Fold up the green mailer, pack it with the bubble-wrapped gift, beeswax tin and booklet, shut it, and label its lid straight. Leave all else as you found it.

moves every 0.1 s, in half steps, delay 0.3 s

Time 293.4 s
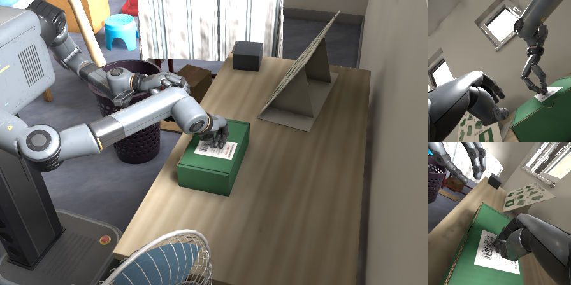C540 R495707493505600507552491585000t515545622i524550624m506550624r487551621e400661435 L470692530579557477445582516022t517472624i525434625m506434624r486434621e360696609

R473482507
R459490512t505522489
R457510511
R476526507
R494526503
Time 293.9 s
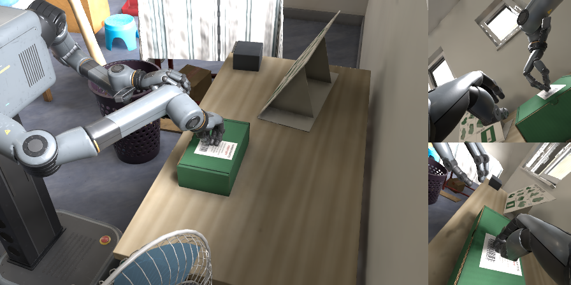C540 R492705494504600508552491585000t515545622i524551625m506551624r487551621e398662432 L470692532578558477444581516022t517472624i525434625m506434624r486434621e358694612

R500520500
hold
R500520500
hold
hold
hold
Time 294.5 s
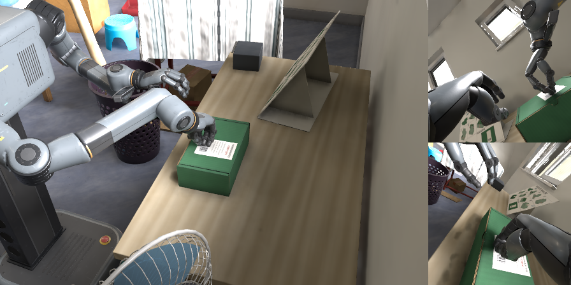C540 R486707496505600508552491585000t515545622i524551624m506550624r487551621e395666428 L469692532578558477445582516022t517472624i525434625m506434624r486434621e358694611

hold
L501500501
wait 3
R499484499t505519491i499487494m500495497r500502500 Lt500505500i500495500m500495500r500495500
R495448489501502501500t503503498i500501499m500506501r499508501e499478476 Lt500509500i501491500m500491500r499491500
R485432462504508496500t501481502i502517500m500516501r498520501
R467442434506512494500t501480502i502522500m500525502r498522500
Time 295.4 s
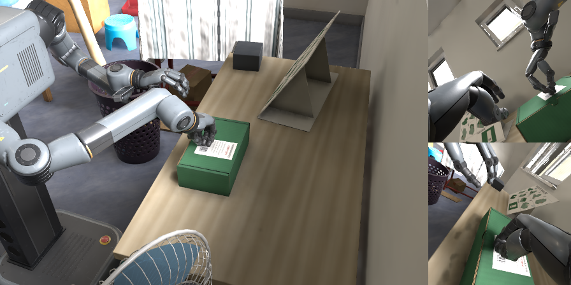C540 R486707496505600508552491585000t515545622i524551624m506550624r487551621e395666428 L469691532578558477444582516022t517472624i525434625m506434624r486434621e358693612

R458454416509516494500t501478502m500518500 Lm500498500
R458462410510516493500t500485500i501511500m500510499
R458468410510516493500
R458468413509518494500t500496500i500502500
R456466412509518494500m500501500 L499500501
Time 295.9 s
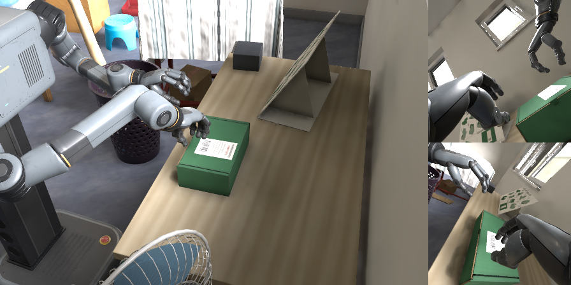C540 R479692481510599512560484579031t517525624i526572625m506573625r485574621e387664414 L469692532578558477444582516039t517481624i526425625m506425625r485425621e358694612

R459468417509514494500
R474482450506508497500e454492472
R493494484e485492490
hold
hold
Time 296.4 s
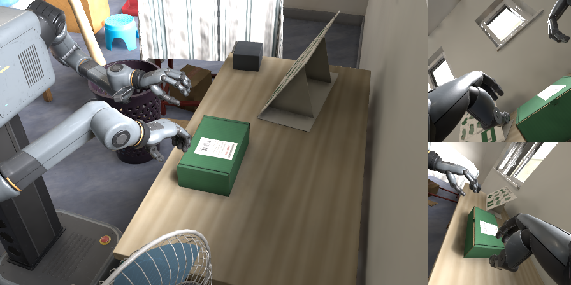C540 R467683458519597518570474567040t517518623i526575625m506575625r485575621e365665397 L469692532578558477444582516040t517481624i526425625m506425625r485425621e358694612

hold
hold
L499498499
L496498499
hold
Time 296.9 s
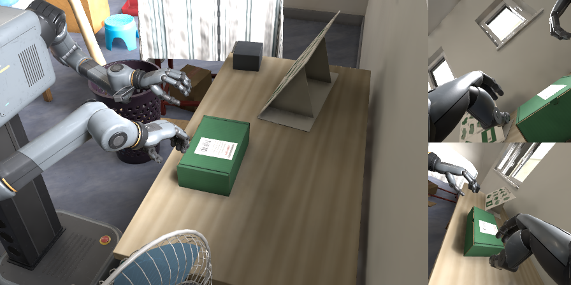C540 R467683458518597518570474567040t517519623i526575625m506575625r485575621e364664396 L469692532578558477444582516040t517481624i526425625m506425625r485425621e358693612

hold
hold
hold
hold
hold
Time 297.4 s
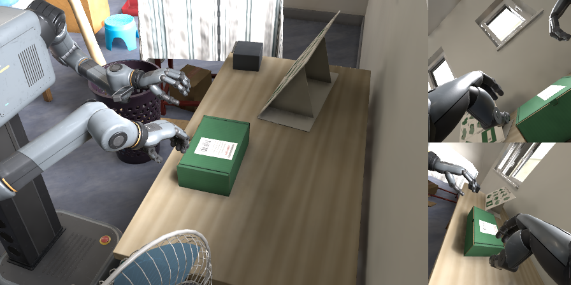C540 R467683458518597518570474567040t517519623i526575625m506575625r485575621e364664396 L469691532578558477444582516040t517481624i526425625m506425625r485425621e357693612

hold
hold
hold
hold
hold
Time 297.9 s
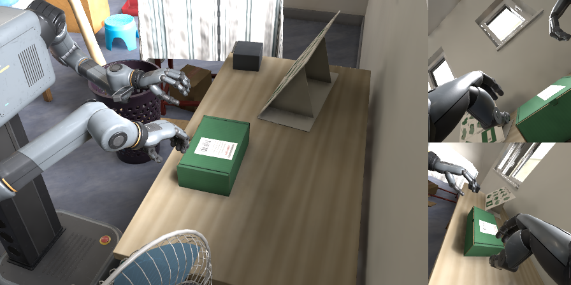C540 R467683458518597518570474567040t517519623i526575625m506575625r485575621e364664396 L469691532578558477444582516040t517481624i526425625m506425625r485425621e357693612

done
